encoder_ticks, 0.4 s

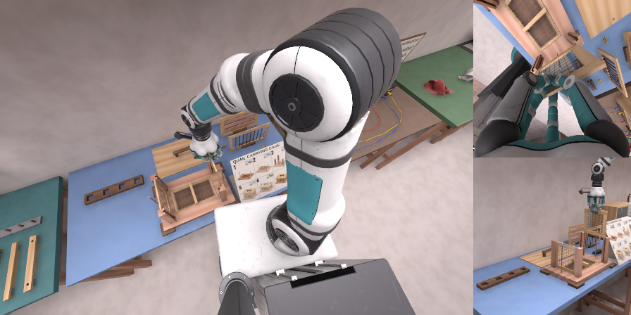R joints -33 10 128 0 42 110, 398 215 354, 0 0 -100, 22 -98 1, 18, tips 0 -11 146, 8 -2 147, 11 17 147, -10 17 146, -8 -1 149. Torso joints 893. Base. Camera 6 174 1004, 49 -10 -87, -19 -98 0
1677,2165,3504,2043,2522,3305,18,0,-11,146,8,-2,147,11,17,147,-10,17,146,-8,-1,149,893,0,0,2048

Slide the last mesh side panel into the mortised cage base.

1677,2174,3506,2043,2511,3305,4,0,-9,144,4,1,144,9,12,145,-9,12,145,-2,4,146,893,0,0,2048
